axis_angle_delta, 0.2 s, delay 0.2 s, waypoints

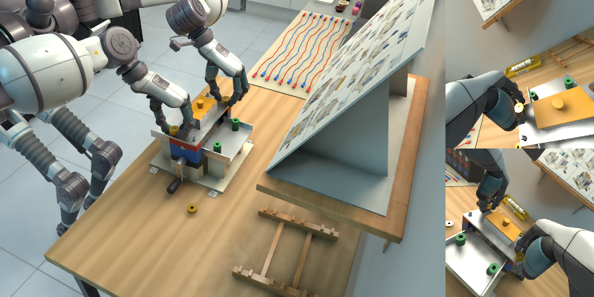R 664 -96 974, 1 -1 -100, 98 21 0, 25, tips 21 37 153, 34 81 155, 9 82 155. L 725 90 974, -2 -1 -100, -98 -22 2, 21, tips 21 -41 152, 34 -80 154, 9 -84 154. Base. Camera 1121 -715 1607, -32 65 -68, 89 45 1

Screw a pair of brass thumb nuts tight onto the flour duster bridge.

right position: 0.2 -0.1 0.0; rotation: 0.06 -0.01 1.00 15.8; gripper: 0.2; thumb: 0.3 1.8 -0.6; index: -0.1 -1.0 -0.3; middle: -0.1 -0.8 -0.3
left position: 0.1 0.1 0.0; rotation: 0.05 -0.03 1.00 19.5; gripper: 0.0; thumb: 0.6 -4.2 -2.1; index: -0.4 2.5 -1.0; middle: -0.1 2.2 -0.9
base: 0.0 0.0 0.0
